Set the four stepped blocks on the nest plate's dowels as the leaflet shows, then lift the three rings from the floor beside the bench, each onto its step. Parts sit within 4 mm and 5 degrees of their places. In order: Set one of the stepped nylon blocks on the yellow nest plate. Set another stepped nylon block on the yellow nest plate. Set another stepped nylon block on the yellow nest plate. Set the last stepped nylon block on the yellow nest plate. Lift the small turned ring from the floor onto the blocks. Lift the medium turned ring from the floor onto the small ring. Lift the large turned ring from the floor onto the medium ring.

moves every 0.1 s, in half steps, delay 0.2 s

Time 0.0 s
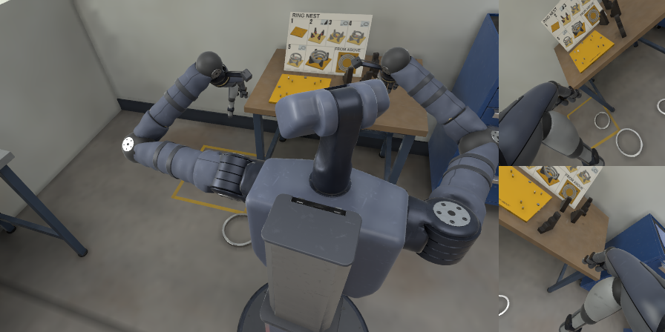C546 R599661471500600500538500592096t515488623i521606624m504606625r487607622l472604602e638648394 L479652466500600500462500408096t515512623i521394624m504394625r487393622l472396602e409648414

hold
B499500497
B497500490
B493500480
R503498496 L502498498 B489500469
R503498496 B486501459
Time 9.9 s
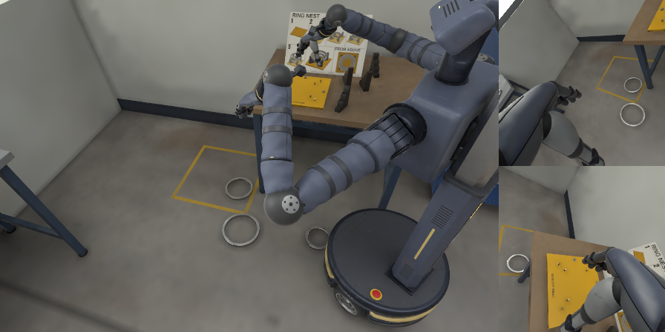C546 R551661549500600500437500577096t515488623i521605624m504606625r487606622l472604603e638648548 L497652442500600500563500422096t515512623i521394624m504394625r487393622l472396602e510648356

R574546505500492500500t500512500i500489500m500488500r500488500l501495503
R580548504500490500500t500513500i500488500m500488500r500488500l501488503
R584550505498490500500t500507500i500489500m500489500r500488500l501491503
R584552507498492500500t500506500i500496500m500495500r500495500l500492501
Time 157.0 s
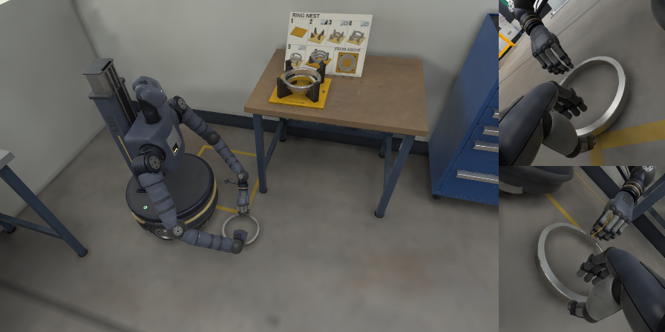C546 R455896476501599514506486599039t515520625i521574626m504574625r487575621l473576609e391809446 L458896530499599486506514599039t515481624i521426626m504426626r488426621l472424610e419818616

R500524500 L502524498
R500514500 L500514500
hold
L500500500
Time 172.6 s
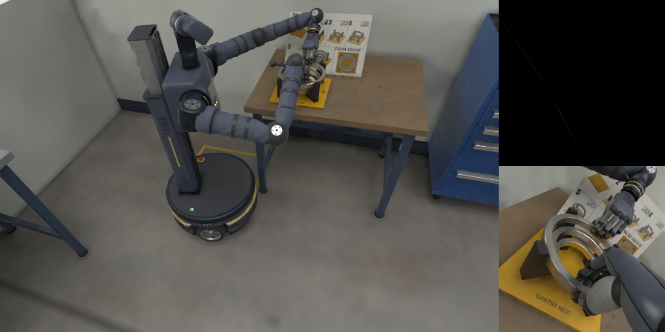C546 R542701568504599513531486594009t516535624i521559626m504560626r488564621l472555609e511693472 L559701619496599487532513594010t515466624i521442626m504441626r488437620l473447609e499680655

R487458482498498500500t500497499i500503499m500504499r500504500l500505500 L485456490500498500500t500503499i500497499m500496499r500495500l500495500
R475452466498496500500t500493500i500507500m500507500r500508500l500509500 L473452480500494500500t500507500i500491500m500493500r500491501l499489500e483482520
R466454446500494500500t500487500i500513499m500512499r500512500l500516500 L457456467500492500500t500513500i500486499m500488499r500487501l499483500e473490532
R456462430500490500500i500511500m500509500l500515500 L442462459500490500500t500510501i499488500m500490500l498484500
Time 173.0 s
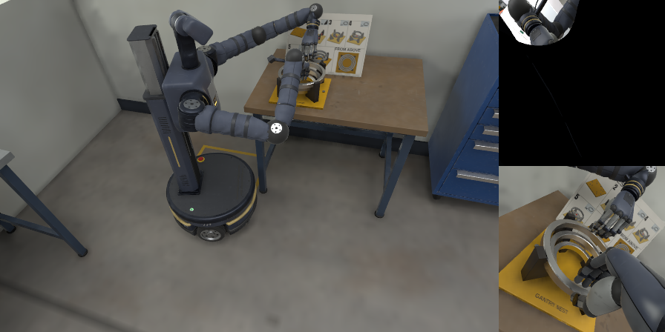C546 R540694565504599513530487594016t516531624i521562626m504564626r488568621l472559609e512690471 L557694618496599487531514594016t515469624i522439626m504437626r488433620l473443609e499678655

R450472419500488500500r499504500l500511500 L432472453500488500500i499494500r500496500l500488500
R447480413500488502500t499498500r499498500 L429480450500488502500m500498500r500502500
R447486411500488502500r500496500 L427486448498488502500r500504500
R447490411500486502500 L425488446498488500500
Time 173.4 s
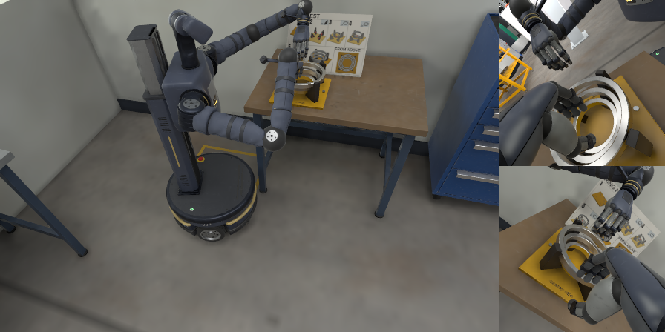C546 R530686550504599514523486596039t516520624i521574626m504574626r488578621l472575609e508688460 L544686609497599487524513596039t515480625i521426626m504426626r488422621l472425609e492677662

R447492411500486502500r500499500 L423490446498486500500i500500499e461498530
R447494411500488502500 L421492445500486502500e463492527
R449492413498488502500 L421492447500488502500
R450492415498488502500e447502439 L425494448498488502500
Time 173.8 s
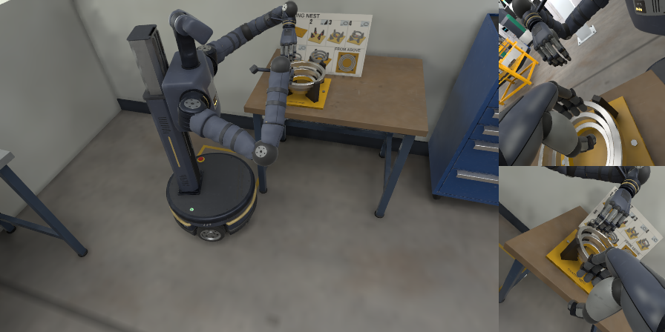C546 R518684531502599514514485598039t515520624i521574626m504574626r488574621l472576609e500691445 L528684597499599487514513598039t515481625i521427625m504426625r488426621l472424609e484678669

R455494422500488502500e444500443 L432494453498488502500
R462496431500490500500 L440494458498490500500
R474496447500492502500 L454494469500494500500
R481498467500494502500 L469496479500496502500
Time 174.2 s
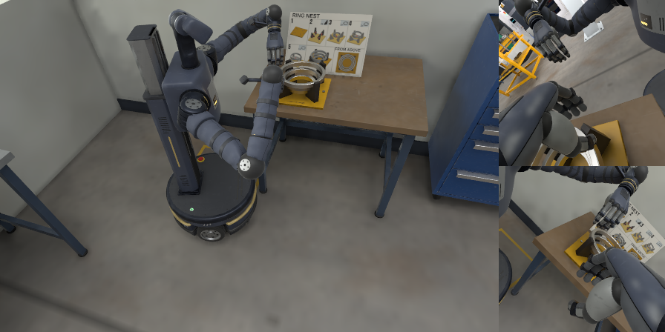C546 R508682513501599514506486599039t515520624i521574626m504574626r487574621l472576609e488692431 L512682586500599487505513599039t515481625i521426625m504426625r488426621l472424609e478676673

R490500484 L483498489
hold
hold
hold
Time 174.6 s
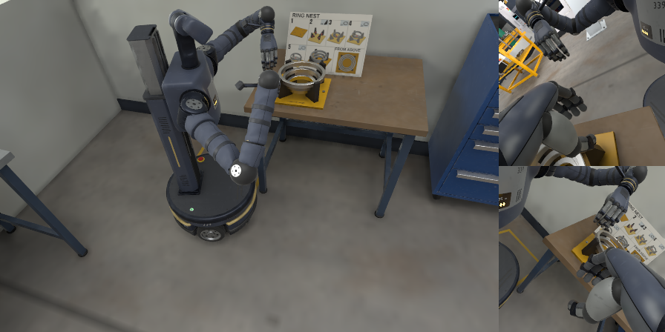C546 R504682507501599514503486599039t515520624i521574626m504574626r487574621l472576609e481692425 L506682582500599487502514599039t515481625i521426625m504426625r488426621l472424609e477675673

hold
hold
hold
hold
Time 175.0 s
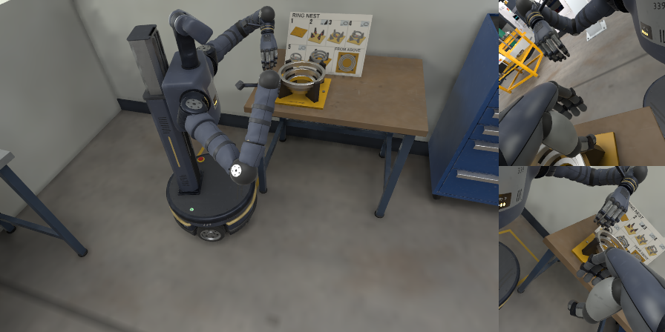C546 R504682507500599514503486599039t515520624i521574626m504574626r487574621l472576609e481692425 L506682582499599486503514599039t515481625i521426625m504426625r488426621l472424609e477675673

hold
L500500500
hold
hold
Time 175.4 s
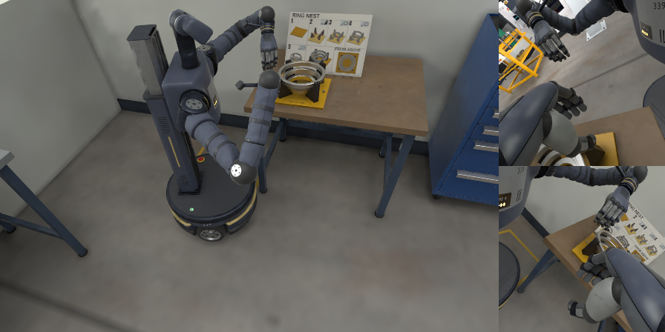C546 R504682507500599514503486599039t515520624i521574626m504574626r487574621l472576609e481692425 L506682582499599486503514599039t515481625i521426625m504426625r488426621l472424609e477675673

done
